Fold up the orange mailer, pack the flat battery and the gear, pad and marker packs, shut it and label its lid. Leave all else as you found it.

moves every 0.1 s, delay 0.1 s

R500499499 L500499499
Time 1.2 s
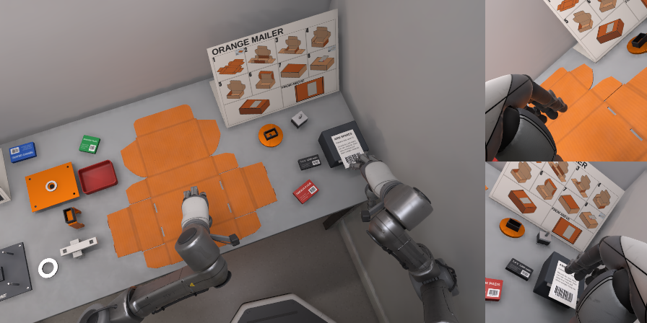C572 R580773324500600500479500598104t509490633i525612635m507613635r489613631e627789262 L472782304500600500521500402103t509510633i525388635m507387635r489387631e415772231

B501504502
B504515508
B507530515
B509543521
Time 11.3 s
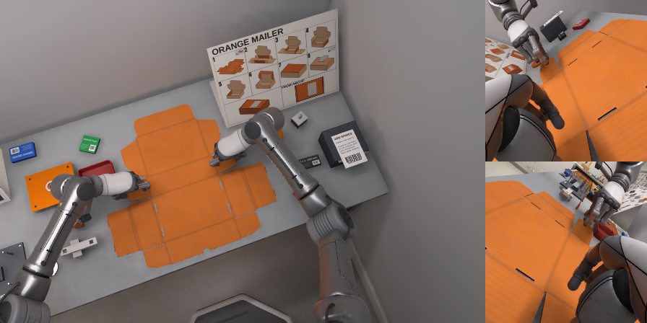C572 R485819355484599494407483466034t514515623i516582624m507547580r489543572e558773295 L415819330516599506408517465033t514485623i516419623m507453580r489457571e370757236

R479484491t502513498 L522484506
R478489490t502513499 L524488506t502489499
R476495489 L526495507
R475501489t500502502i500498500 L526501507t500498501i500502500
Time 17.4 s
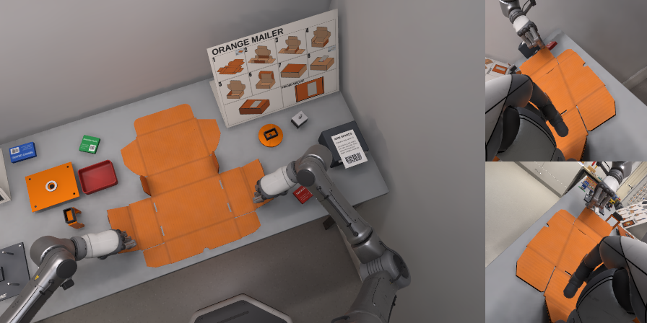C572 R517816325485599495407485467016t516526623i518569624m507547580r489544571e593782267 L410816286515599506408516465016t516474623i518431624m507453580r489456571e350753196

R478493491t504519496e487507502 L523492506t503482496
R479497490 L522496505t502487498
R484498492t501504501 L518498504t501496501
R490497492t500498502 L514497501t500502502i500499500
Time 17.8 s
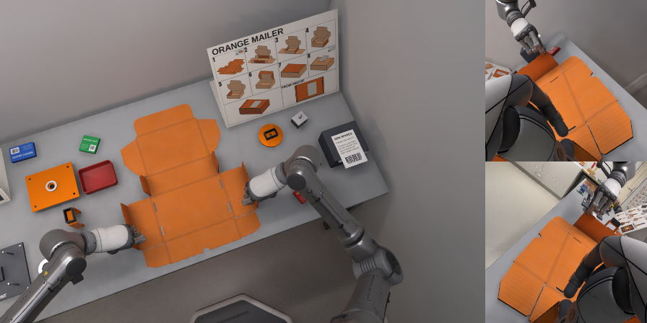C572 R508812322485599494407484466000t519546618i518569624m507547580r489544571e588784268 L419812289516599505408517466000t519455618i518431624m507453580r489456571e351754202

R499490486t498491503i499503500 L511489490t498509504i499496500
R505485478t497484504i499507500 L510484480t497516504i499493500
R503496473t497480503i499510500 L515497477t497520503i499491500
R497514473t497483502i499509500 L518515482t497517501i499492499
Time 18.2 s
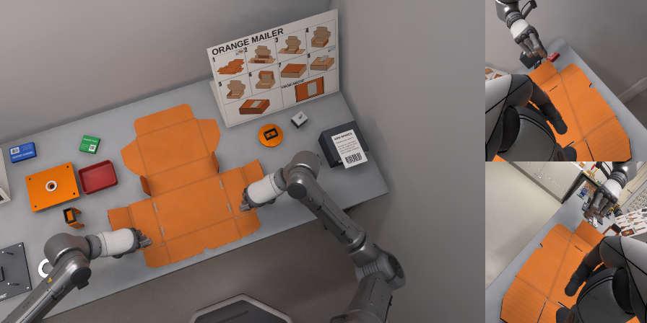C572 R508808316484599495407484466011t517534621i517574624m507547580r489544571e590784265 L423808284516599506408517466011t517466622i517425624m507453580r489456571e350753199

R495523484t498489500 L513523490
R498521495 L505520497
R500512499 L501511500i500499500
hold
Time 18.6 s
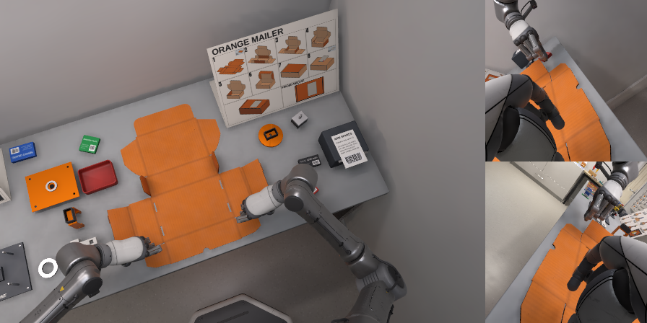C572 R507817310484599494407483466028t515520622i517581624m507547580r489544571e591787259 L428817281516598505408517466027t515480622i517419623m507453580r489456571e353758197

hold
hold
L500500499
hold
